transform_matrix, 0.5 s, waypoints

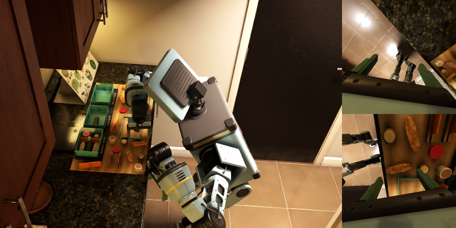R 370 -110 71, 0 0 -100, 100 -1 0, 91. L 343 319 208, 0 0 -100, 35 -94 0, 110. Base. Camera 518 1207 1446, -17 -72 -67, -98 18 6
right matrix: 0.014 1.000 0.004 0.370 1.000 -0.014 0.004 -0.110 0.004 0.004 -1.000 0.071; gripper: 0.091
left matrix: 0.938 0.346 0.005 0.343 0.346 -0.938 0.000 0.319 0.004 0.002 -1.000 0.208; gripper: 0.110
base: 0.000 0.000 0.000

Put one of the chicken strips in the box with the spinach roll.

right matrix: 0.018 1.000 0.006 0.370 1.000 -0.018 0.005 -0.105 0.005 0.006 -1.000 0.022
left matrix: 0.939 0.345 0.004 0.343 0.345 -0.939 0.000 0.318 0.004 0.002 -1.000 0.208
